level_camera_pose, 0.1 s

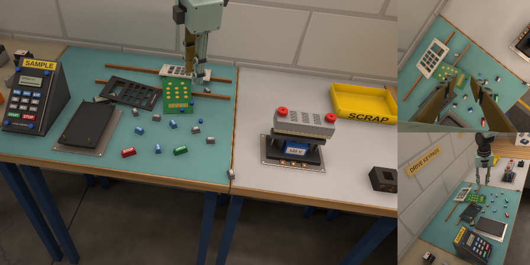R 19 525 793, 0 100 9, 40 8 -91, 45. Camera 669, 5 70 71, 100 -6 0
R505631448500600509540508409045

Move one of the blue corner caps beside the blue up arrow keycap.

R505644449501599512516512402027
